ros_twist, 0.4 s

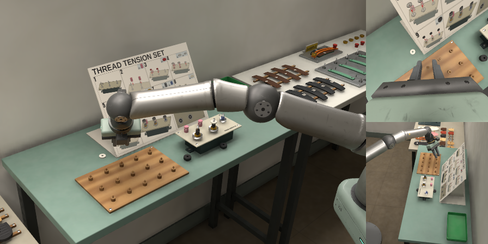R 755 -279 947, 2 -55 -84, -100 -4 1, 27. Base. Camera 745 866 1685, -13 -85 -50, -99 13 4

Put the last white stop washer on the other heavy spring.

twist: {linear: {x: 0.113, y: -0.074, z: -0.078}, angular: {x: -0.36, y: -0.10, z: 0.82}}
gripper: {position: 0.027}
cmd_vel: {linear: {x: 0.000, y: 0.000}, angular: {z: 0.000}}
